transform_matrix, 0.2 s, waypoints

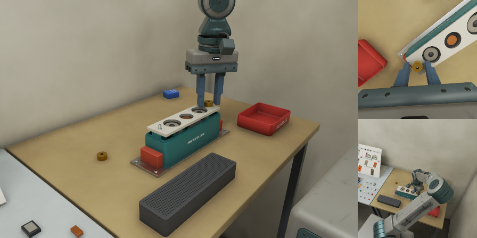R 488 -11 892, 0 0 -100, 46 89 0, 31. Camera 70 514 1138, 64 -65 -41, -70 -71 2
matrix: -0.890 0.455 0.004 0.488 0.455 0.890 -0.003 -0.011 -0.005 -0.001 -1.000 0.892; gripper: 0.031

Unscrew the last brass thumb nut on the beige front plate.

matrix: -0.890 0.456 0.004 0.488 0.456 0.890 -0.003 -0.011 -0.005 -0.001 -1.000 0.892; gripper: 0.033
